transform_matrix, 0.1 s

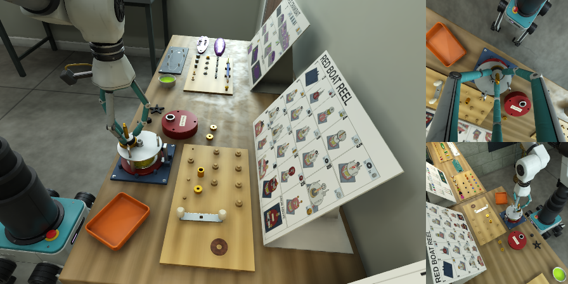R 437 -8 100, 0 0 -100, -1 100 0, 28, tips 0 -20 199, 17 10 199, -18 11 200. Base. Camera 662 -470 530, -2 73 -68, 99 8 6
matrix: -1.000 -0.011 -0.004 0.437 -0.011 1.000 0.000 -0.008 0.004 0.000 -1.000 0.100; gripper: 0.028; thumb: 0.000 -0.020 0.199; index: 0.017 0.010 0.199; middle: -0.018 0.011 0.200
base: 0.000 0.000 0.000

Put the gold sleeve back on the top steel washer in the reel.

matrix: -1.000 -0.011 -0.004 0.438 -0.011 1.000 0.000 -0.008 0.004 0.000 -1.000 0.119; index: 0.018 0.010 0.199; middle: -0.018 0.010 0.199
